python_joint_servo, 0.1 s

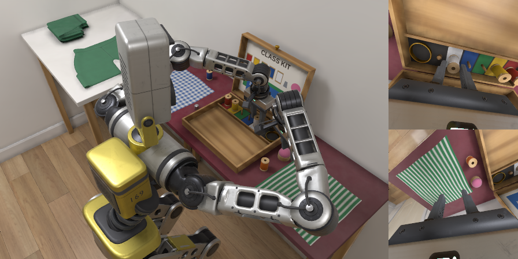R joints 137 65 -107 120 -72 100 -106, 363 -282 162, 19 -7 -98, 36 93 0, 40. L joints 112 -2 -112 64 -64 78 -124, 507 -45 50, 8 -1 -100, 7 100 0, 32. Torso joints 236. Base. Camera -286 -614 934, 45 55 -70, 75 -66 -3
right.servo_j([2.387, 1.139, -1.859, 2.088, -1.252, 1.753, -1.853])
right.gripper.move(0.040)
left.servo_j([1.955, -0.038, -1.959, 1.112, -1.111, 1.362, -2.165])
left.gripper.move(0.032)
torso.move(0.236)
base.move(0.000, 0.000, 0.000)

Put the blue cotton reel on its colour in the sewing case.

left.servo_j([1.960, -0.038, -1.955, 1.109, -1.108, 1.369, -2.167])
left.gripper.move(0.041)
